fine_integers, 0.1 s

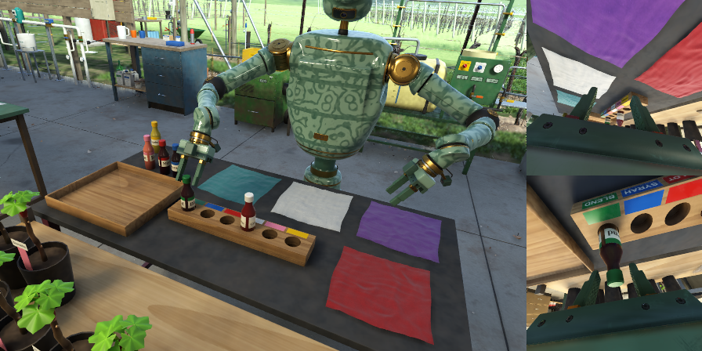R 641 -288 147, 57 1 -82, -2 100 0, 52. L 413 315 160, 16 -55 -82, 96 28 0, 59. Base. Camera 1360 300 666, -80 -36 -48, -44 90 5
64081,-28790,14728,-200,25332,59,5208,41323,31530,16040,15728,20877,-4932,5920,0,0,0

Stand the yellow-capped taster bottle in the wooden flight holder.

63183,-28839,16331,-180,25333,71,5208,41299,31521,16053,15728,20876,-4930,5920,10,-5,0
